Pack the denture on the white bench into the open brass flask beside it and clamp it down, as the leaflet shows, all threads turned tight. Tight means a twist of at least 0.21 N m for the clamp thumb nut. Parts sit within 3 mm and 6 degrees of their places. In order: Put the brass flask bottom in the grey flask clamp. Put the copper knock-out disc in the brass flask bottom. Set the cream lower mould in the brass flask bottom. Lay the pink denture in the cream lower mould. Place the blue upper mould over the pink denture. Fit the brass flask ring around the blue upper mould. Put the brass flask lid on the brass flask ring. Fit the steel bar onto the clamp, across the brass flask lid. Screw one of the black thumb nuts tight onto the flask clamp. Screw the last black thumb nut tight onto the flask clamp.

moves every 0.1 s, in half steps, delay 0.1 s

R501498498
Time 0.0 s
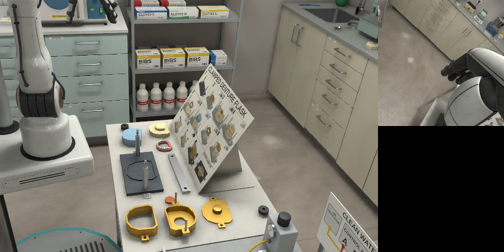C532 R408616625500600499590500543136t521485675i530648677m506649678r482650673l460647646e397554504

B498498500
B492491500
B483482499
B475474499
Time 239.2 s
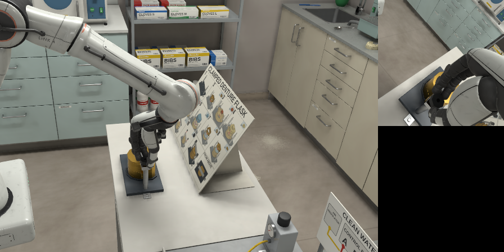C532 R478676484500600501442499582026t521543676i534590678m509590678r486557594l469556584e412563444

R499500496500516500500t501506498i500493498m500495498r500500499l501500499
R498500499500534500500t502515495i499489497m499490496r500500496l501501496
R498498499500556498500t502515495i499489497m499489496
R497498497500578498500t502516495i498490497r500500496l501501496
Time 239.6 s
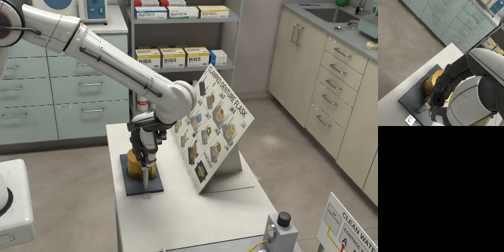C532 R478676484499600500458500591021t521546676i534589678m509588677r486557591l470556582e406561442

R495496497500586498500t502519494i498488497m500490497r500500496l501501497
R495496497500588498500t502520493r500500496l501501497
R495498497501584498500t502520494r500501496l500501497
R495498497501576496500t502518494m500491496r500501496l500501497
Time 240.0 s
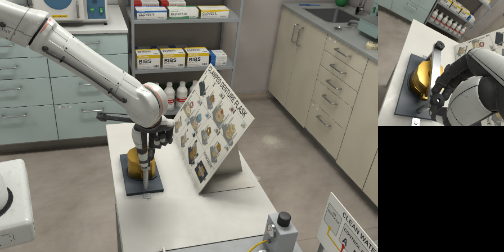C532 R478676484499600499521501598020t521546675i534588678m509588678r486557586l470557578e389556440

R495498497499568496500t502516496i498490497r499501496l500501497
R495498497499562496500t502514496m500492497r499501496l500501497
R496498499500550498500t502513496i498491497m500493497l500501497
R496498499498544499500t502512496r500502498l500501498
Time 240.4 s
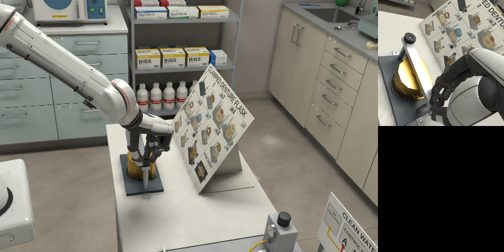C532 R478676484499600500565500576021t521546676i535589678m509588678r486558581l469559574e375554438

R498498499498538499500t502511497i498492498
R498498499498532499500r500502499
R498498499500526500500t501512496i498491497r499502499
R498498499500524500500
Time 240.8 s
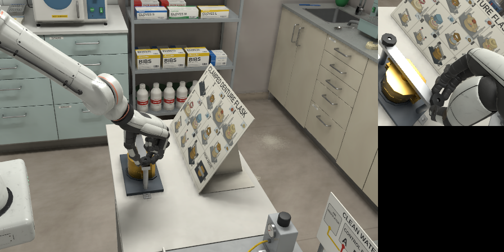C532 R478676484499600499583501556021t522546676i534589678m509588677r486560580l469560572e371554437

R495498497498520499500
R495498497498518499500t501514496i498490497
R498498499500518500500t501516496i497488497m500491497
R498498499500518500500t502517495m500490496
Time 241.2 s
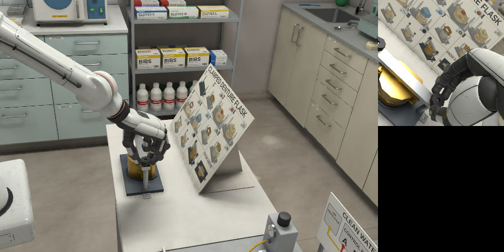C532 R477676484500600499590501543021t522546675i535589678m509588677r485561579l469560572e369554436

R498498499498516500500
R498498499498516500500t502515496m500492497
R498498499500518500500t501513496i498489497
R496498499500520500500t501512496i498490497m500493497
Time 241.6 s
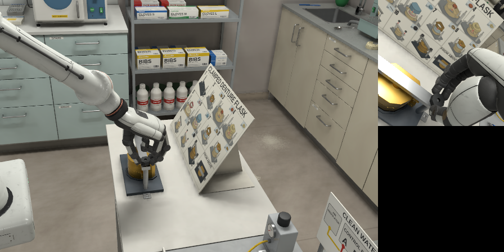C532 R477676484500600499595501531021t522546676i534589678m509588678r485561579l469560572e368554436

R496498499498522500500t501511497i498491497
R496498499498524500500m500494497
R496498499498530500500t501510497
R496498499500536500500
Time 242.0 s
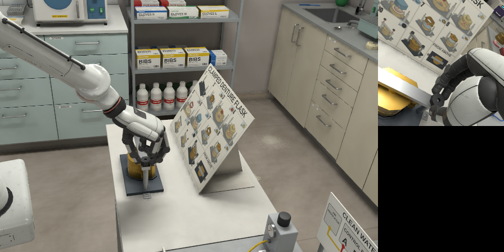C532 R477676484500600499599501514022t521546676i534589678m509589678r485561579l469560572e369554436

R498498499500548500500t502511497i498490497m499492497
R498498500498562500500t502513496i498489497
R498498500498574500500m500491497
R498498500498582500500m500492497
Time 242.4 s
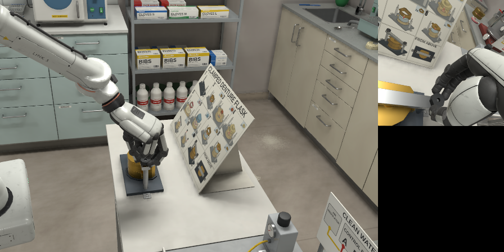C532 R477676484499600499597500474021t522546676i534589678m508588677r485561579l469560572e375554439

R500498500498590500500
R500498502499594502500m500493497
R500498502499596502500
R500498500499600502500
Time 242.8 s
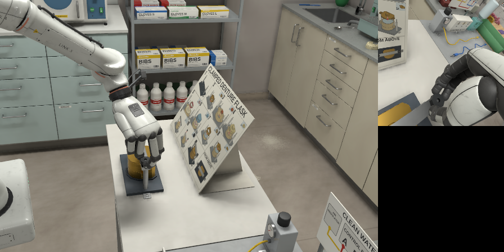C532 R478676484500600500559500419021t522545676i534588678m509587677r485561579l469560572e390557453

R500498500499602502500
R502500500500600502500t501513496i498491497m500494498
R502500500500600502500
R501498498500600502500
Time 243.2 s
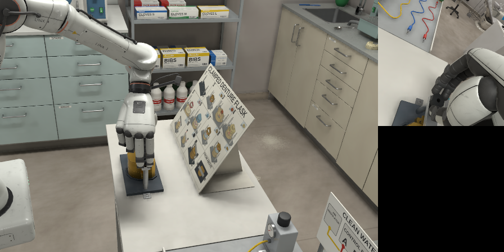C532 R478676484500600500486500401021t521545676i534588678m509588677r485561579l469560572e407565463

R501498498500602502500
R501498498502600501500
R501498496502600501500
R501498496502600500500
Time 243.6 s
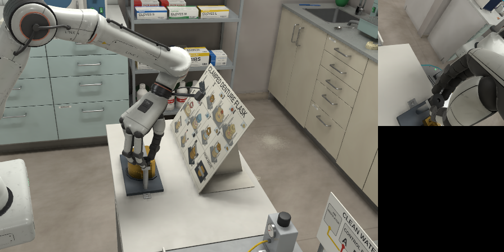C532 R478676484499600500422499438021t521545676i534588678m509588678r485561579l469560572e420572462

R501498496502596500500
R500496494504588499500t502515496i498490497m500493497
R500496494504574499500
R501496496504552499500
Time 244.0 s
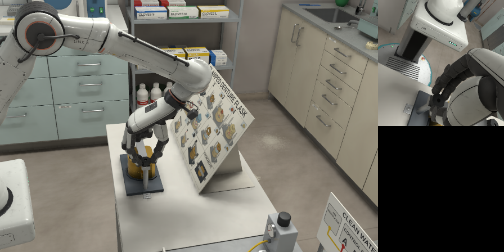C532 R478676484499600499400499503021t520545676i534588678m509588678r485561579l469560572e423571455

R501496496504528499500
hold
R499496496501502498500
Rt503513496
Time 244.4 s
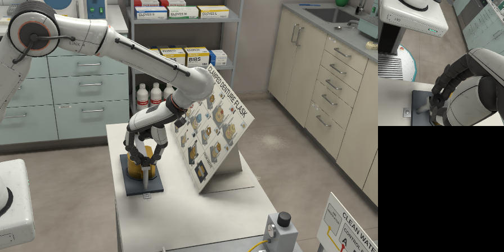C532 R478676484499600501402499521021t520546676i534588678m509588678r485561579l469560572e422571453

hold
Rt503511497i498493498m500495498
R501496498500498500500t501504499i499497499m500498499
R501496496500496500500t500499500i500501500m500501500
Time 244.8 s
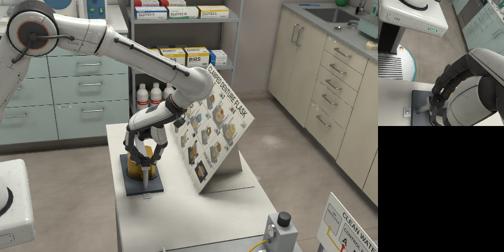C532 R478676484499600501402499521022t521545676i534588678m509588678r485561579l469560572e422571453

Ri500501500m500501500
Rt500498500i500501500m500502500
R500498498500484498500t500498500i500502500m500502500
R500498500500464498500t500496500i500503500m500503500
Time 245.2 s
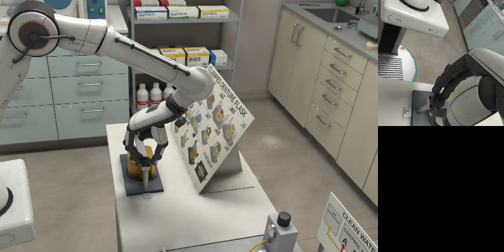C532 R479676484500600501401500516027t520543676i534591678m509592678r485561579l469560572e422571454

R498500500500440500500t500498500m500502499
R498502500500420500500m500502499
R497500503498408500500i500501500r501499501l500499501
R497498503498402500500t501499501i500501500r501498506l500497504
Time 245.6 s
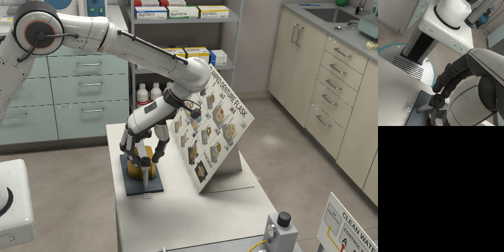C532 R479676484499600502408500461032t520541676i534593678m509594677r486560580l469560572e421572460

R497498503498400500500t501498501r501498505l501496506
R496500501498400499500m500500501r500498509l500499506
R496498501498398499500l500499503
R496498499498398499500t500499500r499499506l501500502
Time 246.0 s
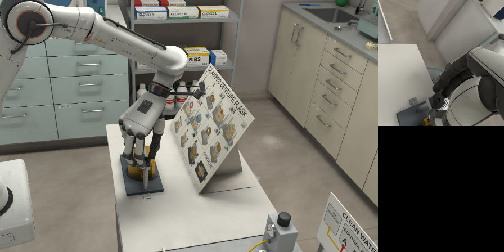C532 R478676484498600501461500408034t521539677i534594678m509595678r486557589l469557579e411567464

R496498499498400499500l501500502
R496498499500398498500r500500503l501500502
R496496499500400500500l500500502
R495496497500400500500l500500502
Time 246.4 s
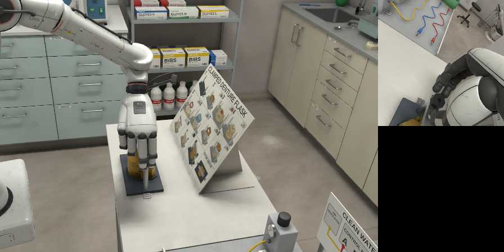C532 R478676484498600499536500407035t521538677i534594678m509594678r486557593l469556581e395559456

R495498497500402498500r500500501l500500503
R495498497501404498500
R495498497502408500500
R495498495502414500500l501499501
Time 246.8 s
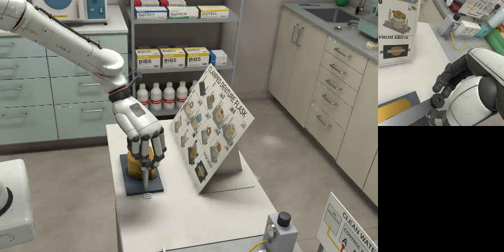C532 R478676484498600498589501454035t521538677i534594678m509594678r486557594l469556584e379554443

R495498495503422497500
R497498497503432497500
R499498496502444500500
R500496498502458500500
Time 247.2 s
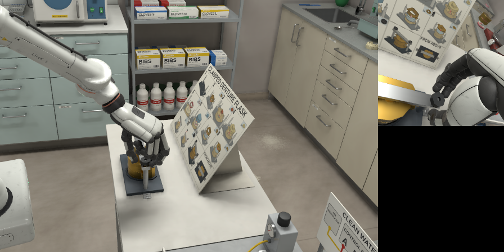C532 R477676484499600497600502505035t521538677i534594678m509594678r486557594l470555585e370554436

R500498498504468499500
R501498498504474499500
R501498498502478500500
R500498498502480500500
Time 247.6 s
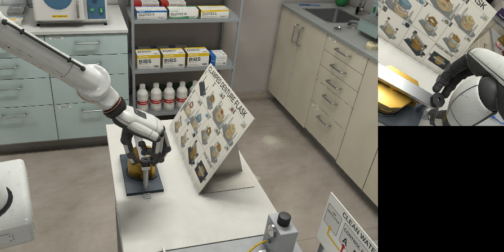C532 R477676484499600498597501526035t521538677i534594678m509594678r486557594l470555585e369554436

R500498498502482500500
R499500496500484500500
R501500498500484500500
R501500498500482500500
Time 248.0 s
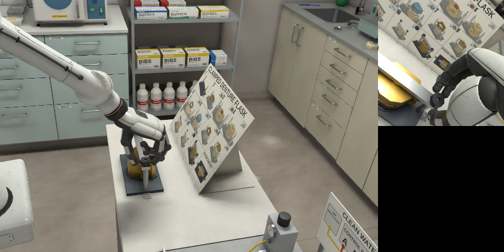C532 R477676483499600498592501539035t521538677i534594678m509594678r486557594l470555585e369554436

R500498500502482500500
R500498500502482500500
R500498498500480500500
R500500498500478500500
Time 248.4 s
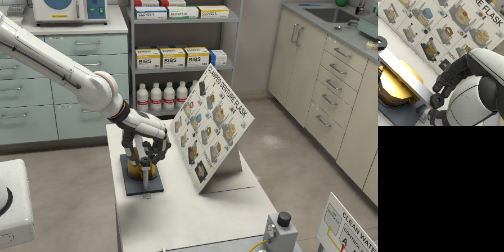C532 R477676483500600499586501552035t521538677i534594678m509594678r486557594l470555585e370554437

R500500498500476500500
R500500498500472500500
R500498498500466502500
R501498498502460501500
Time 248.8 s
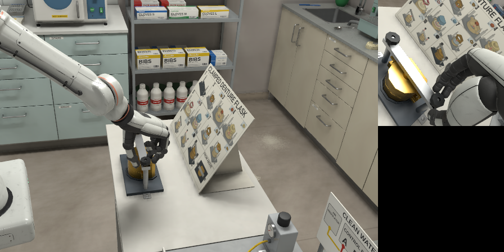C532 R477676483500600499572501569035t521538677i534594678m509594678r486557594l470555585e373554438

R501500498502452500500
R501500498500444500500
R501500498500436502500
R501500498500428502500
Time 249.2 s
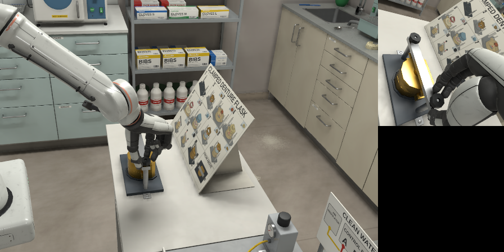C532 R478676483501600499538500592035t521538677i534594678m509594678r486557594l470555585e384555439

R501502498500420502500
R500502498499412502500
R501502498499410502500
R501502498499414502500
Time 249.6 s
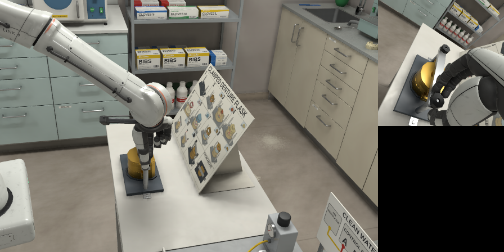C532 R478676483502600501475500597035t521538677i534594678m509594678r486557594l470555585e402559441

R500502498499430504500
R500502498499448504500
R500502498497472503500
R498500499496490501500
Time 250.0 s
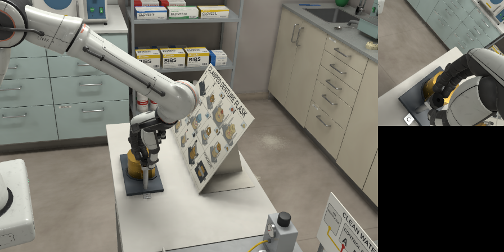C532 R479676484501600501439499579035t521538677i534594678m509594678r486557594l470555585e412564444

hold
hold
Rt500502500i500497500m500497500
Rt500505500i500494500m500494500
hold
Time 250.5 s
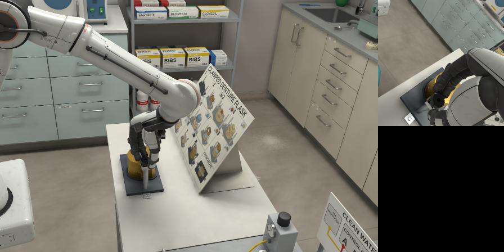C532 R478676484500600500439500579032t521539677i534593678m509593678r486557594l470555585e413564445

Rt500505500i499494500m500499500
Rt500504500i499499499m500500499
R499500496t500504500
Rt501505498i499494498m500495498r500500499l500500499
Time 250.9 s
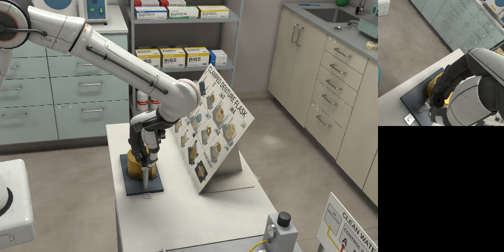C532 R478676484500600500439500579025t521544677i534590678m509591678r486557594l470555585e413564445

Rt502518494i498486497m499488496r500500496l500501497
R500498498500502500500t503526490i498482495m499483494l501500496
R500498498500518500500t503530489i497481494m499483493r500500496l501501496
R499498496500538500500t504533487i497480493m500483493r500500496l501501496
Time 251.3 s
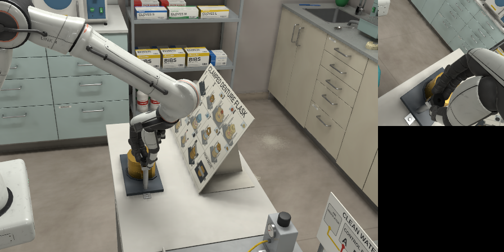C532 R478676484500600500440500580020t521547676i534587678m508588677r486557590l470556582e412563444

R497498497500562500500t504537485i496479492m500482492r500500496
R497498497500580498500r500501496l500501497
R497498497500590498500m499482492r500501496l500501497
R495498497501592498500r499501496l500501497
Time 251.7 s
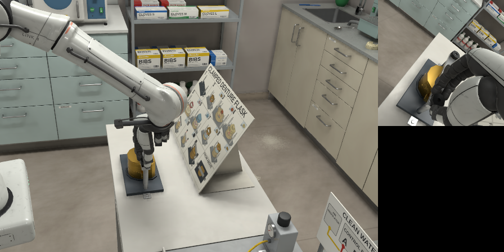C532 R478676483499600499486500599019t521547676i535587678m509588677r486557586l470557577e399558441

R495498497501588496500
R495498497499580496500t505536485r499501497l500501497
R498498499499570496500
R498498499500562498500
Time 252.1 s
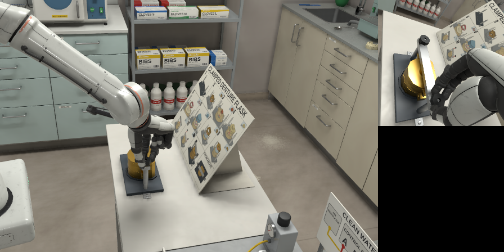C532 R478676484499600500547501588019t521547676i535587678m509588677r486558581l469559574e381554439

R498496499500554498500r500502498l500501499
R498498499498544499500
R497498497498538499500
R497498497498532499500
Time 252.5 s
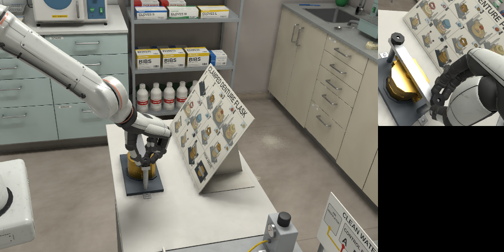C532 R477676484498600500577501564019t521547676i535587678m509588677r486560580l469560572e372554438

R498498499498526499500
R498498499498524499500
R497498497498520500500
R497498497500518500500
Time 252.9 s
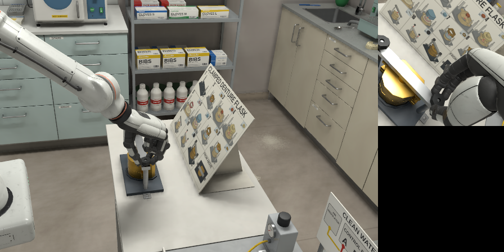C532 R477676484499600499588501548019t521547676i535587678m509588677r486560579l469560572e370554437

R497498497500518500500
R497498497498518500500
R498498499498516500500
R498498499498518500500
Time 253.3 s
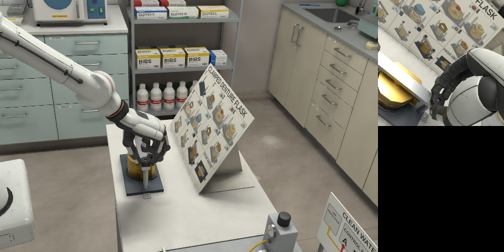C532 R477677484499600499594501535019t521547676i535587678m509588677r486560579l469560572e369554436

R497498497498518500500
R498498499498520500500
R498498499498524500500
R498498499500528500500
